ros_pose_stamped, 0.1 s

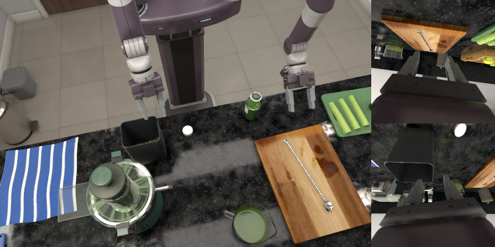R 449 -173 241, 48 2 -88, -21 97 -9, 51. L 485 351 124, 81 -4 -58, 5 100 1, 65. Camera 910 -104 1006, -46 3 -89, 19 98 -7
right_pose: {position: {x: 0.4492, y: -0.1727, z: 0.2411}, orientation: {x: -0.111, y: 0.962, z: -0.018, w: 0.248}}
right_gripper: {position: 0.0509}
left_pose: {position: {x: 0.4848, y: 0.3512, z: 0.1241}, orientation: {x: 0.024, y: 0.889, z: -0.009, w: 0.458}}
left_gripper: {position: 0.0649}

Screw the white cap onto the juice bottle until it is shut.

right_pose: {position: {x: 0.4418, y: -0.1331, z: 0.2312}, orientation: {x: -0.167, y: 0.968, z: 0.001, w: 0.189}}
left_pose: {position: {x: 0.4355, y: 0.3379, z: 0.1294}, orientation: {x: 0.084, y: 0.868, z: -0.045, w: 0.487}}
